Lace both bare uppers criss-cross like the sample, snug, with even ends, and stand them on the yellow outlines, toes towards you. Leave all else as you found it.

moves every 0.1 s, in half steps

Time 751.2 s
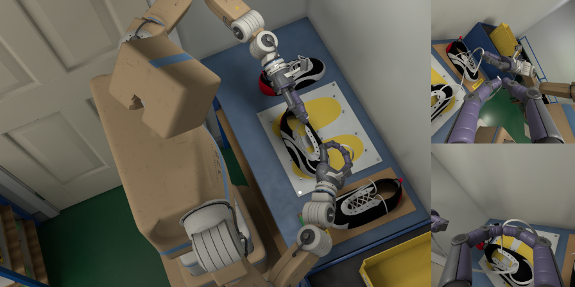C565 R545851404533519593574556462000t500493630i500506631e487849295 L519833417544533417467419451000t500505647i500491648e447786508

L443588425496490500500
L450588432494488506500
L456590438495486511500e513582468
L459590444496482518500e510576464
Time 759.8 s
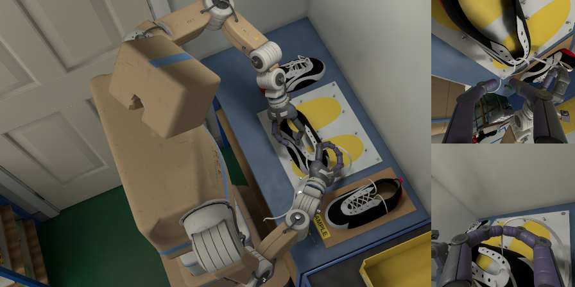C565 R545886418543517588565562456000t500493630i500506631e479853317 L511888424524582448593465488020t500519646i500482646e458807495

R493500496
hold
R496500495
R498500499
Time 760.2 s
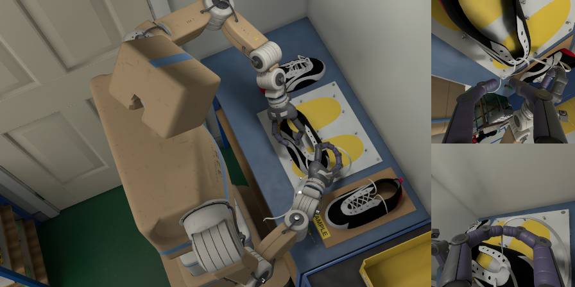C565 R544886418543517588565562456000t500493630i500506631e478853316 L511888424524582448593465488020t500519646i500482646e458807495

R496502502
R496504507
R494506506
R492510505
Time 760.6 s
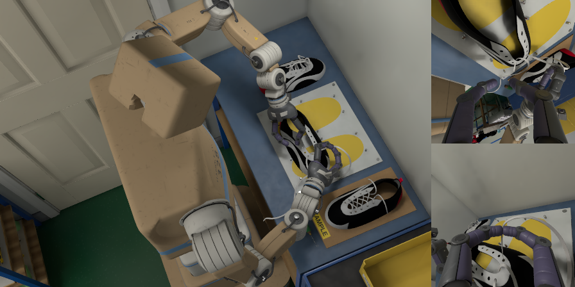C565 R544888419543517588565562456000t500493630i500506631e478853318 L511888424524582448593465488020t500519646i500482646e458807495

R490512501
R493506500
hold
hold
hold
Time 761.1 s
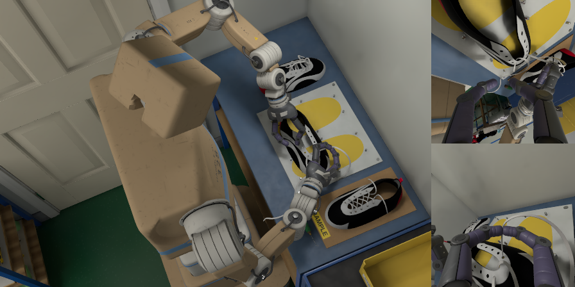C565 R543890419543517588565562456000t500493630i500506631e478853318 L511888424524582448593465488020t500519646i500482646e458807495

R493500496
R488504493501500503500
R485510493500504507500
R486514496501506510500
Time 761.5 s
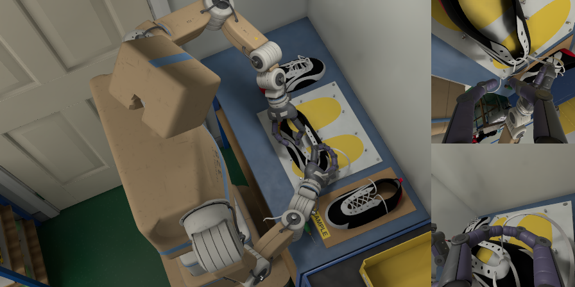C565 R541891418544518588563564456000t500493630i500506631e476854318 L511888424524582448593465488020t500519646i500482646e458807495

R486518501502504508500
R487518502501502505500
R487518502501502503500
R487518502500504504500
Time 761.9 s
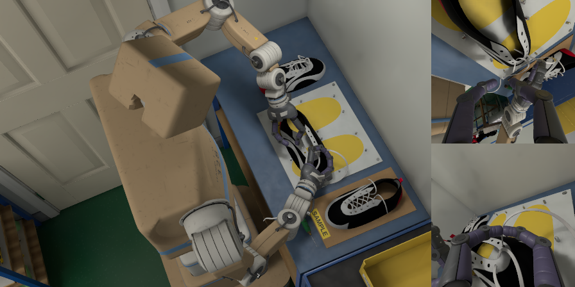C565 R539895419545519587559567455000t500493630i500506631e474854320 L511888424524582448593465488020t500519646i500482646e458807495

R492518498502508515500
R497518493502514527500e488502509
R500516493502514527500
R499508495502510520500
